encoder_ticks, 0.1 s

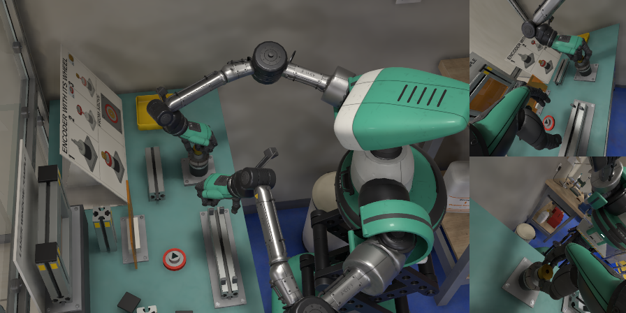R joints 110 22 -111 60 122 -116 -157, 510 -180 111, 0 0 -100, -97 -25 0, 25, tips 15 27 124, 24 68 126, 6 66 125, -11 43 56, -22 42 51. L joints 101 51 -75 125 76 -77 46, 439 65 204, 0 0 -100, -87 50 0, 68, tips 15 -5 124, 24 -88 126, 6 -89 126, -10 -40 66, -22 -39 60. Torso joints 240. Base. Camera 437 942 1502, -2 -62 -78, -100 -2 4
3295,2296,780,2735,3437,733,259,25,15,27,124,24,68,126,6,66,125,-11,43,56,-22,42,51,3202,2631,1190,3475,2915,1172,2574,68,15,-5,124,24,-88,126,6,-89,126,-10,-40,66,-22,-39,60,240,0,0,2048

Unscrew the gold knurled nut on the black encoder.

3304,2295,760,2729,3467,746,287,26,15,26,124,24,69,126,6,68,125,-11,43,56,-21,41,51,3202,2631,1190,3475,2915,1172,2574,69,15,-5,124,24,-88,126,6,-89,125,-10,-40,67,-20,-39,60,241,0,0,2048
